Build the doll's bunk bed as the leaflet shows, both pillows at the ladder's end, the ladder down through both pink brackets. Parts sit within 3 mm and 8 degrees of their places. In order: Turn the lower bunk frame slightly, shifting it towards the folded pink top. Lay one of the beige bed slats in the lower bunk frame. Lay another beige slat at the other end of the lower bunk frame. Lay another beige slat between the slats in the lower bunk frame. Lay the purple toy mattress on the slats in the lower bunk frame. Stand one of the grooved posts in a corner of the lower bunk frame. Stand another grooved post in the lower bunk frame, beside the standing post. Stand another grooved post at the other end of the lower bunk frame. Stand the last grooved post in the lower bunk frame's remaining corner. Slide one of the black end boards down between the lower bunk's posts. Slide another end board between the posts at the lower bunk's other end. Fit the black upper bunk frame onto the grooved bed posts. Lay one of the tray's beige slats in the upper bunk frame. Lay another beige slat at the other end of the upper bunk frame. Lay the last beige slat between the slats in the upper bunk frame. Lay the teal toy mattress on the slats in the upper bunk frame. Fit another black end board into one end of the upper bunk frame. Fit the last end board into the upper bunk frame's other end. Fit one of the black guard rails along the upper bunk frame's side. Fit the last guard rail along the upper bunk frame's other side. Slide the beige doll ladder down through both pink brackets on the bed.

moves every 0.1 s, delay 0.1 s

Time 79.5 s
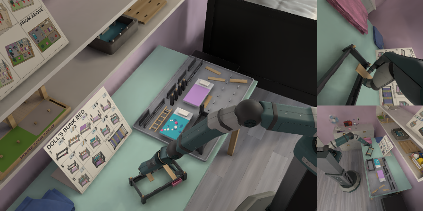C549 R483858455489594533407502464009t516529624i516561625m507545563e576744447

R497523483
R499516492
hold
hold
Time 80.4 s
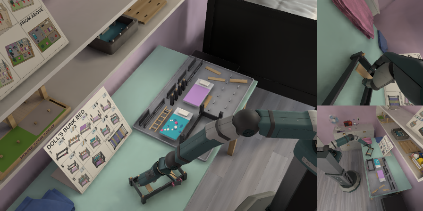C549 R482865450488594532408501462009t516529624i516561625m507545563e575751445

R501507500501498499500
R500507500
R500507500
R500509500
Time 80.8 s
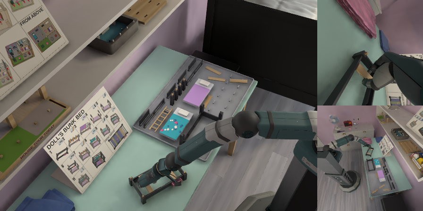C549 R482868450488594533408503460009t516529624i516561625m507545563e575754445

R500507500
R500503500
hold
hold
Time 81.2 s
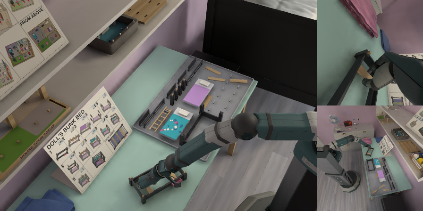C549 R482870450488594533408503460009t516529624i516561625m507545563e575756445

R500501500
R500502500t501507498i501493498
Rt500503499i500498499
Rt500499500i500501500
Rt500497500i500503500
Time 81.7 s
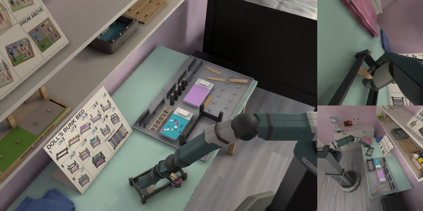C549 R482870450488594533408503460010t516528624i516562625m507545563e575756445

Rt500496500i500504500
hold
Rt500499500i500504500m500500502
Rm500499505
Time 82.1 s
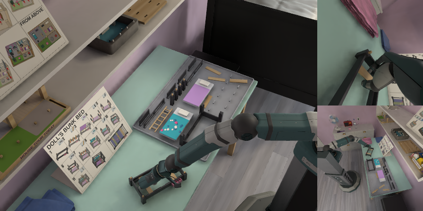C549 R482871450488594533408503460016t515524624i516566625m507545563e575756445

R500498500i500503500m500499505
R500489500i500503500
R500477500
R499465500i500501500m500500503
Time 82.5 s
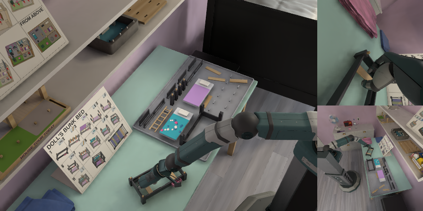C549 R482866450488594533408502460017t515525624i516569625m507544568e575751445

R500459500m500500504
R500457500i500499500m500500505
R500459501m500500502
R500474501m500500502
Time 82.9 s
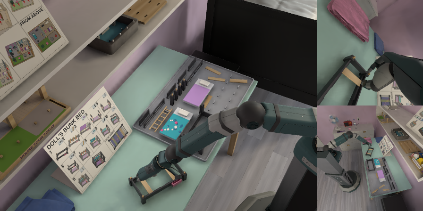C549 R482848450488594533408502460017t515525624i516569625m507544573e578736445

hold
hold
hold
Ri499500500
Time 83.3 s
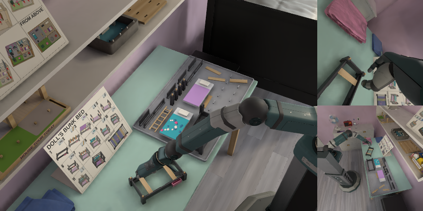C549 R482846450488594533408503460016t515525624i516569625m507544574e578735445

Rt500496501i499506501
Rt500485502i499517502
Rt500473501i500526501
Rt500471499i500530497
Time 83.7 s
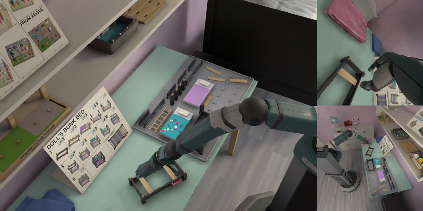C549 R482846450488594533408503460038t515511626i515585627m507544574e578735445

Rt500476497
hold
hold
Ri501501500
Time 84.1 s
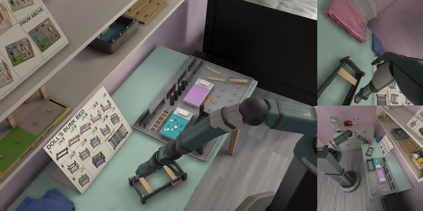C549 R482846450488594533408503460072t515488623i515606624m507544574e578735445

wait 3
B500500497
B500500489
B500500479
R500500501500500500500 B500500468
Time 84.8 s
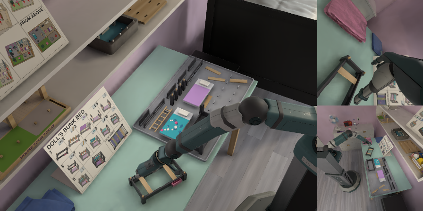C549 R482846454489594533407503462072t515488623i516606624m507544574e578735448

B500500459
R500500501 B500500451
B500500443
B500500436
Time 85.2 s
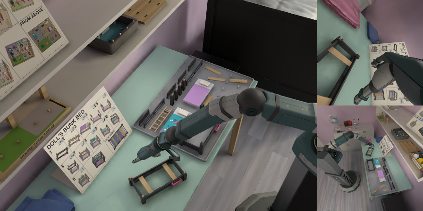C549 R484846479493594535403503475072t515488623i516606624m507544574e578735461

B500500430
R500500501 B500500426
B500500423
B500500420
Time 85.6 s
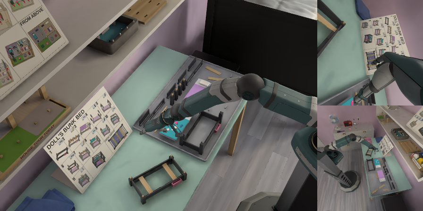C549 R494846519501594535400503496072t515488623i516606624m507544574e583735482

B500500419
B500500420
B500500422
B500500425
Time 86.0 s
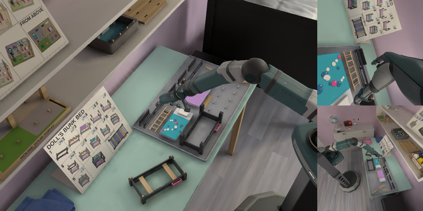C549 R515846559510594534402503520072t515488623i516606624m507544574e592735502

B500500429
B500500434
B500500441
B500500449
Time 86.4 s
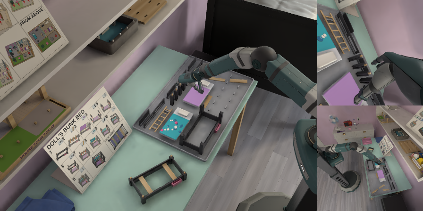C549 R541846589516594531408503540072t515488623i516606624m507544574e604735517

R500499499 B500500457
B500500466
B500500475
R499500500 B500500486
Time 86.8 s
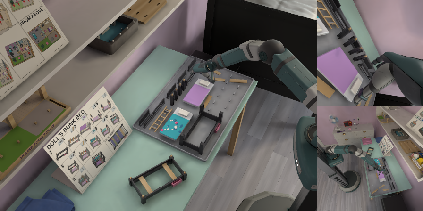C549 R558846604520594529414503551072t515488623i516605624m507544574e611735523

R499500499 B501500494
B508500497
R500500500 B520500493
B532500489
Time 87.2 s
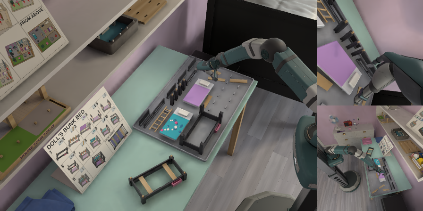C549 R560845606520594529415502553072t515488623i516605624m507544574e609735525

B543499485
B552499481
B559499479
B563499478
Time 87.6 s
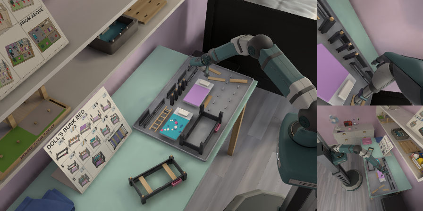C549 R548846616522594528418502557072t515488623i516605624m507544574e592735533

B564499477
R501500501 B563499477
B560499477
B555499479
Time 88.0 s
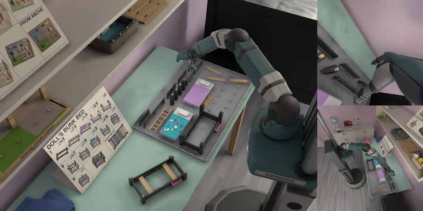C549 R533846631524594526422503562072t515488623i516605624m507544574e571735545

B546499483
R500499499 B536499487
B525499492
B512500497
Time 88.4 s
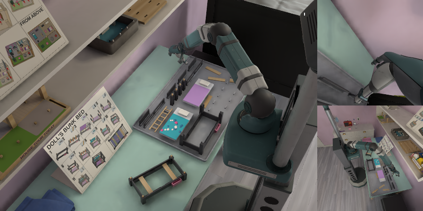C549 R524846641525594525425503566072t515488623i516605624m507544574e559735552

hold
hold
hold
hold
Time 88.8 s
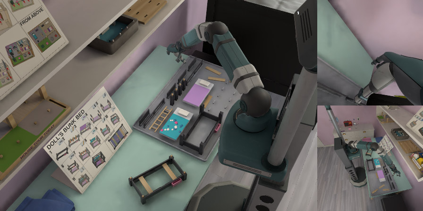C549 R523845642525594525425503566072t515488623i516605624m507544574e559735552

hold
hold
hold
hold
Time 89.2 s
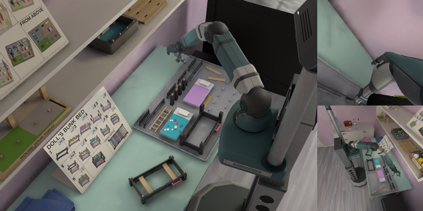C549 R523846642525594525425503566072t515488623i516605624m507544574e559735552

hold
R520506496499505502500t500502501i500496501
R539513493498511503500t500512502i500483499
R547515491497513504500i500483498
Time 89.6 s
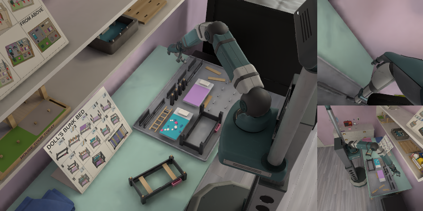C549 R528848641525594522429502570070t515488623i516603624m507544574e562734553

R547515492497513504500t500513501i500486493
R547515492498513504500i500487484
R547516491498513504500i501489486
R548516491498513504500t500501497i501491490
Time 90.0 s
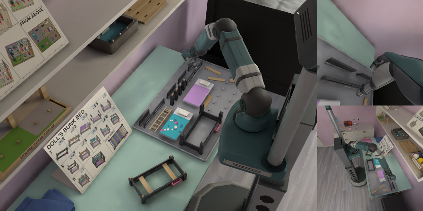C549 R548854636522596514444500583043t515504626i516579613m507544574e571732556

R548515492498514504500t500505493i500498497
R548515492498514504500t500510485i500497499
R548516491498514504500t500511483i500498500
R548516492498514504500t500510487
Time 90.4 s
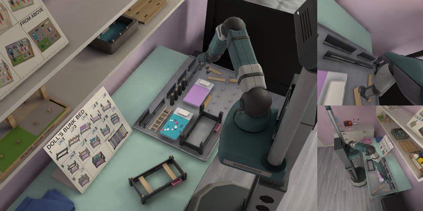C549 R568861632518598507462500593032t516512615i516574607m507544574e580734558

R544517492499513504500t499500500i500498500
R531522494499509503500t500501501i501497499m500500499
R517525497500505501500t501501499i500499500m500500501
R507516500500502500500t501505496i500499500m500500499
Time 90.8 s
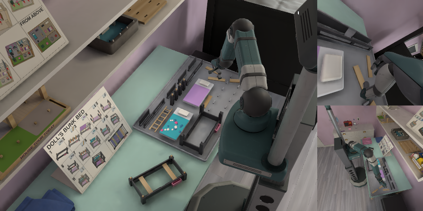C549 R583870629514599503478500598026t515516610i517571607m507544573e587740560

R502505500t501506496i500497499m500500497
R501500500t500502499i499502500m500500501
hold
R500501500i499503501
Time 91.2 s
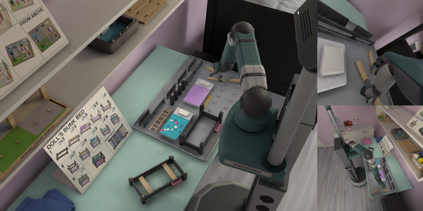C549 R584873629514599503479500598021t516521606i517571607m507543573e588741560

R500506500
R500512500
R499513500
R499511499
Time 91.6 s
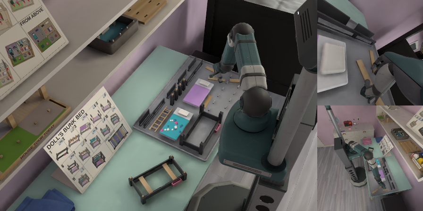C549 R584876629514599503479500598022t516521606i517573607m507544575e588745561

R500506499
R500503499
hold
Rt501505500i501495500
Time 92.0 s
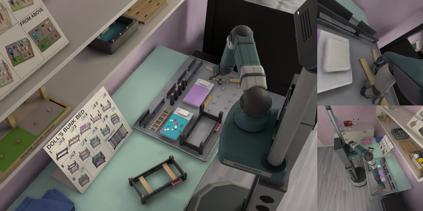C549 R584878629514599503479500598022t516521606i517573607m507544575e588746561

hold
hold
Ri500496501
Rt500501500i500496501
Rt500502500i500496501
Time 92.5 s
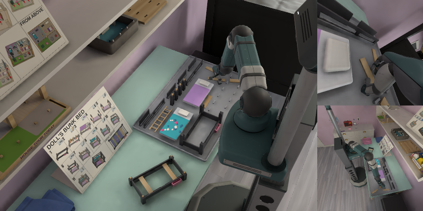C549 R584878629514599503479500598014t517526606i517567607m507544575e588746561

Rt500503500i500495500
Rt501504500i501495500
Rt500499500i500499500
Rt500501499i500499499m500500498
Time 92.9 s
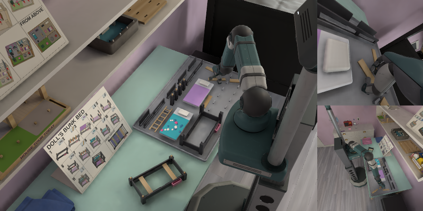C549 R584878629514599503479500598010t517528607i518563608m507544575e588746561

Rt500504498i500497498m500500497
Ri501496498m500500497
R500499500m500500497
R500493501t501505498i501494498m500500497
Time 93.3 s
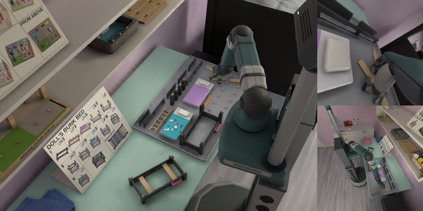C549 R584878628514599503479500598009t517529606i518563607m507544572e588746561

R500484501m500500497
R500474500m500500497
R500465500
R500458500i501494498m500500497
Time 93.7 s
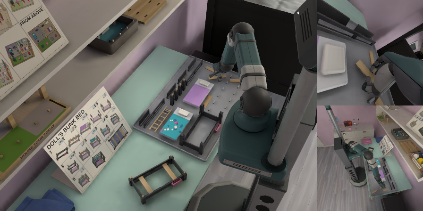C549 R584870628514599503479500598008t518530607i518563607m507544568e588737559

R500454500
R500452500m500500497
R500455500
R500472500
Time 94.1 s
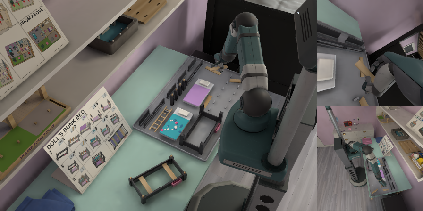C549 R584850628514599503479499598008t518530607i518563608m507544565e588720553

Rm500501498
hold
R500500501
hold
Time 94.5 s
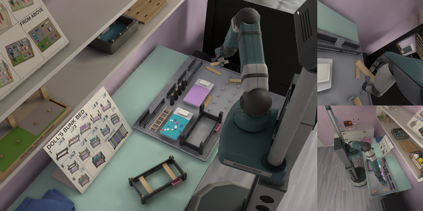C549 R584846629514599503479500598009t518530607i518563608m507545563e588719552

hold
R500486500
R501474500
R501479499
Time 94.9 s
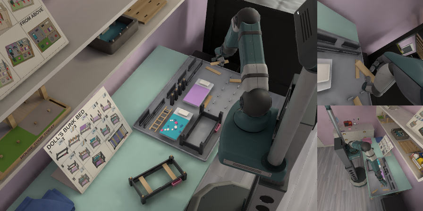C549 R584842629514599503479500598009t518530607i518563608m507545563e588714550

hold
hold
hold
B500500501
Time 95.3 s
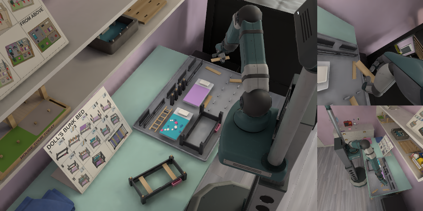C549 R584838629514599503479500598009t518530607i518563608m507545563e588713549

B500500505
B500500512
B500500520
R499500500 B500500529
